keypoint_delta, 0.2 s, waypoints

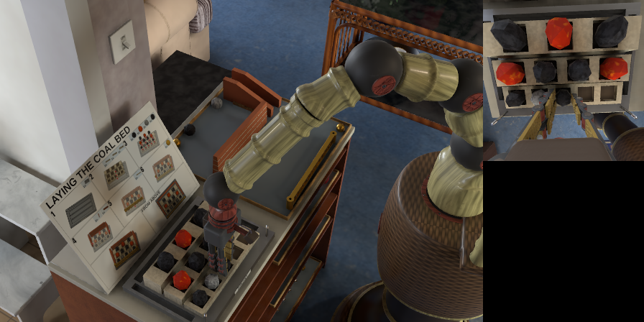R -32 1307 866, 1 100 0, 51 -1 86, 33. Base. Camera 1369, 1 73 68, 100 -1 0

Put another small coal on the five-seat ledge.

R500503501493500489504501506 B501500500
